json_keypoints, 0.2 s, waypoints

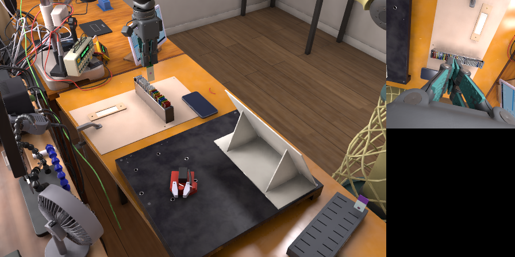R 647 -682 220, 0 1 -100, -14 -99 -1, 0. Base. Camera 1157 195 824, -46 -59 -67, -78 62 -1
{"arm": {"points": [646.6, -682.8, 340.5, 648.3, -671.7, 220.6, 645.5, -691.6, 220.4]}, "base": [0.0, 0.0, 0.000]}

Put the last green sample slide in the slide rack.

{"arm": {"points": [638.8, -732.9, 341.2, 640.2, -722.9, 221.2, 638.4, -742.8, 221.2]}, "base": [0.1, 0.1, 0.000]}
